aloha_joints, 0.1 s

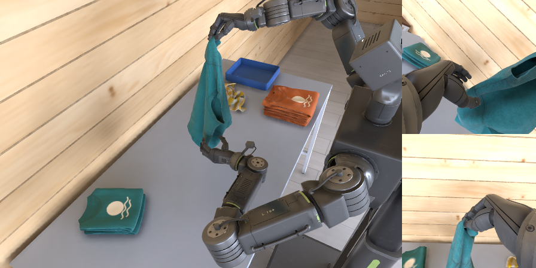R joints 138 35 -101 103 71 -57 110, 556 -28 582, 47 58 -67, 88 -32 35, 0, tips 11 34 105, 18 41 105, 4 43 106, -10 38 102, -24 39 92. L joints 65 46 -98 132 150 81 6, 508 71 252, 71 -70 -4, -70 -71 0, 48, tips 12 -9 104, 17 -70 106, 3 -70 105, -11 -70 102, -24 -72 92. Torso joints 743. Base. Camera 131 719 981, 40 -61 -68, -86 -51 -5
[1.128, 0.809, -1.706, 2.296, 2.614, 1.406, 0.102, 0.60, 0.012, -0.009, 0.104, 0.017, -0.070, 0.106, 0.003, -0.070, 0.105, -0.011, -0.070, 0.102, -0.024, -0.072, 0.092, 2.401, 0.614, -1.754, 1.797, 1.231, -0.996, 1.920, 0.00, 0.011, 0.034, 0.105, 0.018, 0.041, 0.105, 0.004, 0.043, 0.106, -0.010, 0.038, 0.102, -0.024, 0.039, 0.092, 0.743, 0.000, 0.000, 0.000]

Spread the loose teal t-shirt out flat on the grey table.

[1.103, 0.759, -1.657, 2.244, 2.630, 1.390, 0.074, 0.60, 0.013, -0.009, 0.104, 0.017, -0.069, 0.106, 0.003, -0.070, 0.105, -0.011, -0.070, 0.102, -0.024, -0.072, 0.092, 2.401, 0.614, -1.754, 1.798, 1.230, -0.997, 1.921, 0.00, 0.017, 0.068, 0.085, 0.015, 0.023, 0.096, 0.005, 0.031, 0.100, -0.010, 0.038, 0.102, -0.024, 0.039, 0.092, 0.743, 0.000, 0.000, 0.000]
